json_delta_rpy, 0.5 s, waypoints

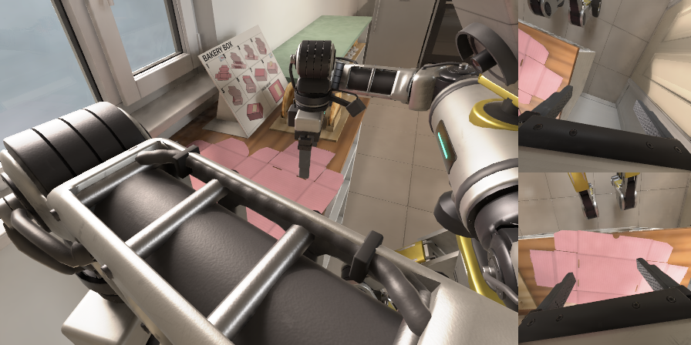R 334 -69 151, 0 0 -100, 0 100 0, 110. L 402 361 223, 0 0 -100, 0 100 0, 110. Base. Camera 273 452 525, 25 -74 -63, -96 -29 -5

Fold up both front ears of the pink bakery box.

{"right": {"position": {"x": 0.1, "y": 0.4, "z": 0.2}, "rotation": {"roll": -0.1, "pitch": 0.0, "yaw": 0.0}}, "left": {"position": {"x": -0.4, "y": 0.5, "z": 0.6}, "rotation": {"roll": -0.1, "pitch": -0.1, "yaw": 0.0}}, "base": {"forward": 0.0, "left": 0.0, "turn_left": -9.0}}
